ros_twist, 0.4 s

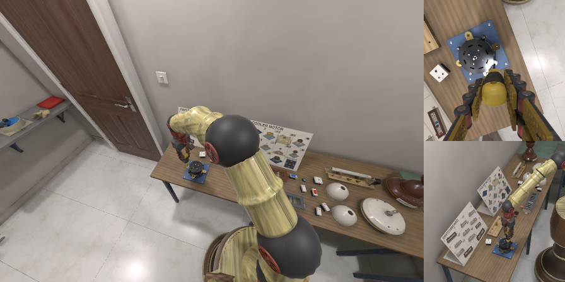R 518 392 238, 0 -1 -100, -83 56 0, 31. Base. Camera 55 202 958, 64 4 -77, 7 -100 0

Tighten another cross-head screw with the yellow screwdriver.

twist: {linear: {x: 0.005, y: -0.002, z: -0.002}, angular: {x: 0.03, y: 0.01, z: 2.18}}
gripper: {position: 0.022}
cmd_vel: {linear: {x: 0.000, y: 0.000}, angular: {z: 0.000}}
